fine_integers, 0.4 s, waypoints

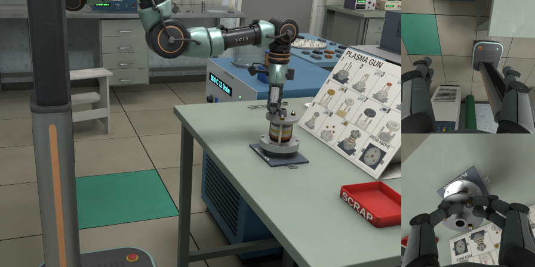R 494 -267 123, 0 0 -100, 48 88 0, 14, tips 0 -16 129, 12 16 130, -12 15 130. L 275 291 224, 0 0 -100, 0 -100 0, 126, tips 0 75 145, 12 -74 147, -12 -74 147. Base. Camera -104 -1403 554, 30 88 -37, 95 -30 4
49363,-26723,12331,-7792,-30421,-18,1445,0,-1645,12921,1151,1554,13045,-1152,1466,13014,27549,29073,22448,31403,-26,-71,12610,0,7511,14546,1152,-7409,14653,-1151,-7409,14653,0,0,0

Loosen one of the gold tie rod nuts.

49216,-26605,12210,-17150,-26282,0,1453,0,-1670,12914,1152,1535,13052,-1151,1451,12945,27568,29081,22439,31405,-25,-80,12610,0,7516,14543,1152,-7410,14652,-1151,-7410,14652,0,6,1
